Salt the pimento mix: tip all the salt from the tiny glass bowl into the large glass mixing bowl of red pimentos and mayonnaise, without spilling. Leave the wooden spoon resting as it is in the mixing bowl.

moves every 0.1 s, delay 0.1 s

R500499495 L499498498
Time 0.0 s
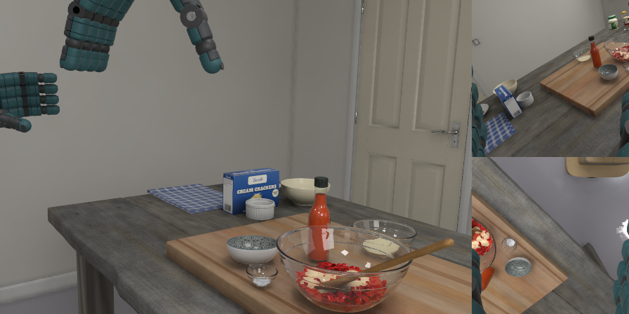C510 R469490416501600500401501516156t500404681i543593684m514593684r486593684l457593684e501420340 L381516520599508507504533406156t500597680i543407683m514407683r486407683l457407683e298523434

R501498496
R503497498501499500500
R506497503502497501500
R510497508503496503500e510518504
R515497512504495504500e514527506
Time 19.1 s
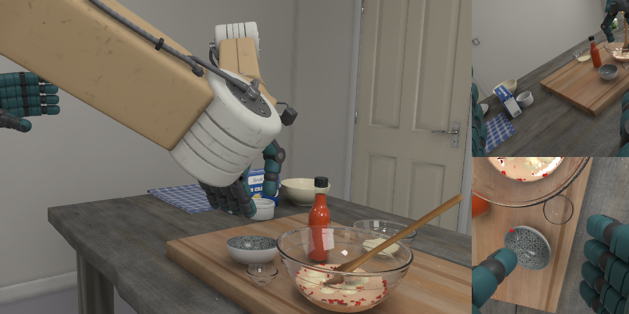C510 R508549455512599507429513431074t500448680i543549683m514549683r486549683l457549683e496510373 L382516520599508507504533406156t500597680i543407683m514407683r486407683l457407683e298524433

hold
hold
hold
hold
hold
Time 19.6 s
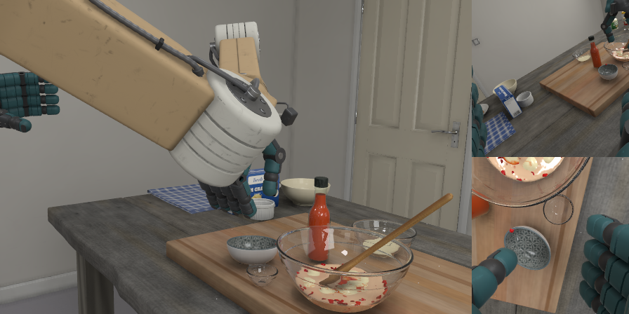C510 R508549455512599506429513431074t500448680i543549683m514549683r486549683l457549683e496510372 L382516520599508507504533406156t500597680i543407683m514407683r486407683l457407683e298524433

hold
hold
hold
hold
hold
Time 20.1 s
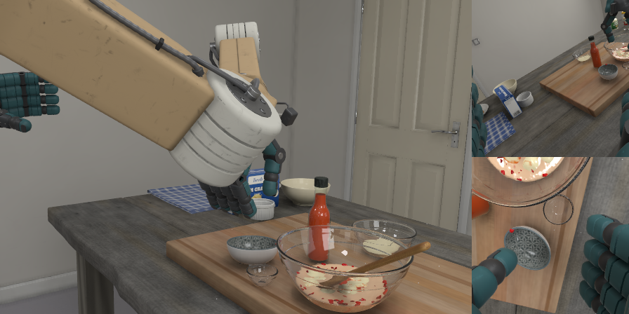C510 R508549455512599506429513431074t500448680i543549683m514549683r486549683l457549683e496510372 L382516520599508507504533406156t500597680i543407683m514407683r486407683l457407683e298524433

hold
hold
hold
hold
hold
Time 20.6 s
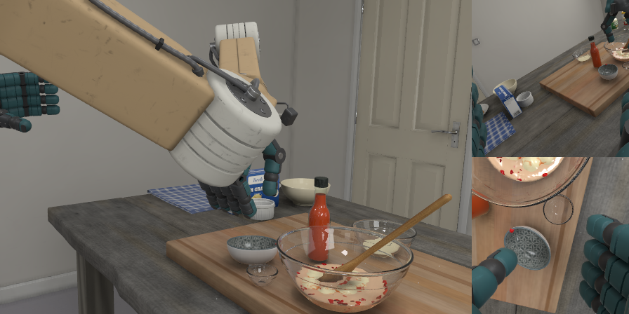C510 R508549455512599506429513431074t500448680i543549683m514549683r486549683l457549683e496510372 L382516520599508507504533406156t500597680i543407683m514407683r486407683l457407683e298524433

hold
hold
hold
hold
hold
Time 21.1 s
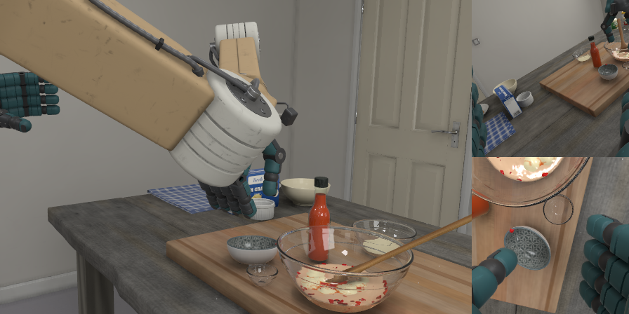C510 R508549455512599506429513431074t500448680i543549683m514549683r486549683l457549683e496510372 L382516520599508507504533406156t500597680i543407683m514407683r486407683l457407683e298524433

hold
hold
hold
hold
hold
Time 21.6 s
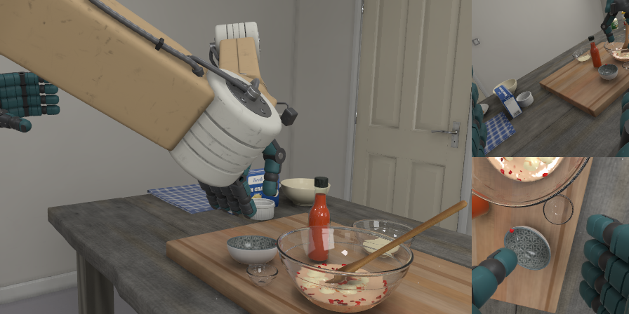C510 R508549455512599506429513431074t500448680i543549683m514549683r486549683l457549683e496510372 L382516520599508507504533406156t500597680i543407683m514407683r486407683l457407683e298524433

hold
hold
hold
hold
hold
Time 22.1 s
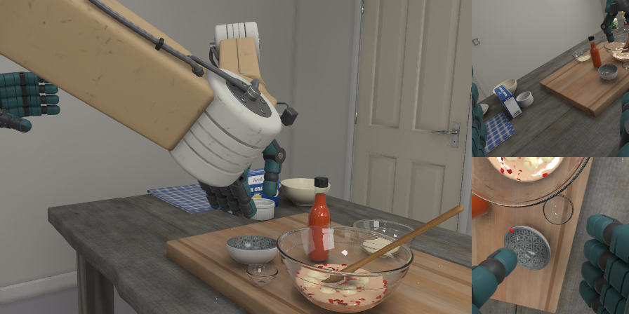C510 R508549455512599506429513431074t500448680i543549683m514549683r486549683l457549683e496510372 L382516520599508507504533406156t500597680i543407683m514407683r486407683l457407683e298524433

hold
hold
hold
hold
hold
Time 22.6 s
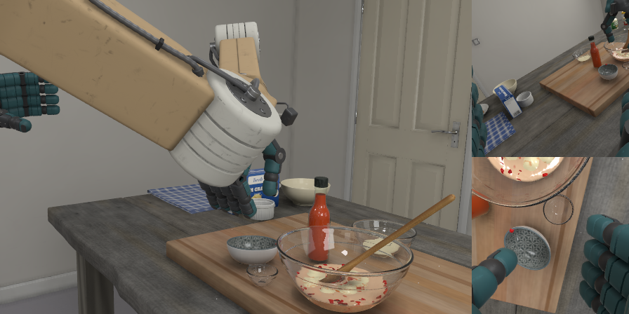C510 R508549455512599506429513431074t500448680i543549683m514549683r486549683l457549683e496510372 L382516520599508507504533406156t500597680i543407683m514407683r486407683l457407683e298524433

done
